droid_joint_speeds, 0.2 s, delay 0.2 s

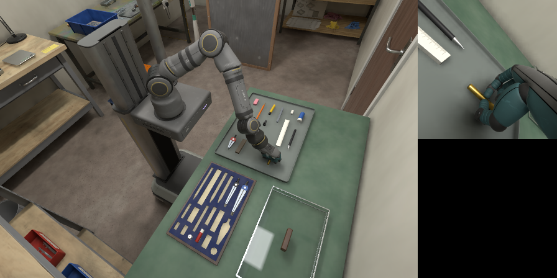R joints -35 55 -40 108 -54 -23 81, 548 13 3, 0 0 -100, 100 -3 0, 0, tips 15 29 90, 16 45 91, 5 36 56. Torso joints 567. Base. Camera 628 -493 799, -37 49 -79, 87 49 -11

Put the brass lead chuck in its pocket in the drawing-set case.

[0.04, -0.32, -0.12, 0.25, -0.28, -0.06, 0.02, 0.99, 0.000, 0.000, 0.000, 0.000, 0.000, 0.000, 0.000, 0.000, 0.000, -0.004, 0.000, 0.000, 0.00]
